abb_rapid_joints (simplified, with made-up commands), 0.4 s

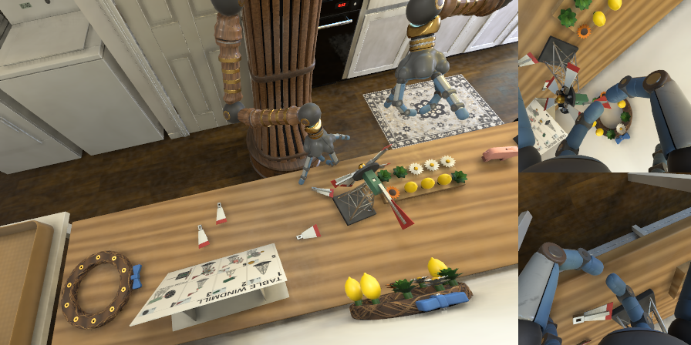R joints 40 21 -76 118 24 -99 20, 566 31 815, 24 28 -93, 83 43 35, 13, tips 0 -16 163, 146 0 158, 0 16 163, -147 -1 156. L joints 62 84 -77 138 57 -90 -17, 648 238 1151, 64 -1 -77, -2 100 -3, 13, tips 0 16 163, 146 0 157, 0 -16 163, -146 0 158. Torso joints 333. Base. Camera 1043 -287 1754, -47 2 -88, 20 97 -9
T_ROB_R: MoveAbsJ [39.5,20.9,-76.0,118.5,24.3,-99.4,19.9], v10, fine, tool0;
T_ROB_R: g_MoveTo 13.2;
T_ROB_R: Set_thumb [0.0,-16.4,163.2];
T_ROB_R: Set_index [145.5,-0.1,157.6];
T_ROB_R: Set_middle [0.3,16.4,162.9];
T_ROB_R: Set_ring [-147.5,-0.9,156.0];
T_ROB_L: MoveAbsJ [62.4,83.9,-77.2,138.0,56.9,-90.4,-17.2], v10, fine, tool0;
T_ROB_L: g_MoveTo 12.5;
T_ROB_L: Set_thumb [0.0,16.2,163.0];
T_ROB_L: Set_index [146.5,0.0,156.9];
T_ROB_L: Set_middle [-0.2,-15.9,162.7];
T_ROB_L: Set_ring [-145.9,0.1,157.6];
Set_torso [333.2];
Set_base [0.0,0.0,0.0];

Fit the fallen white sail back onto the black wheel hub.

T_ROB_R: MoveAbsJ [38.1,22.6,-73.4,121.8,26.5,-103.8,21.5], v100, fine, tool0;
T_ROB_R: g_MoveTo 13.3;
T_ROB_R: Set_index [144.8,-0.1,158.4];
T_ROB_R: Set_middle [0.3,16.5,162.9];
T_ROB_R: Set_ring [-145.9,0.1,157.4];
T_ROB_L: g_MoveTo 12.1;
T_ROB_L: Set_thumb [0.0,15.5,163.0];
T_ROB_L: Set_middle [-0.2,-15.8,162.8];
T_ROB_L: Set_ring [-145.4,0.1,158.3];
Set_base [0.0,-0.1,0.0];
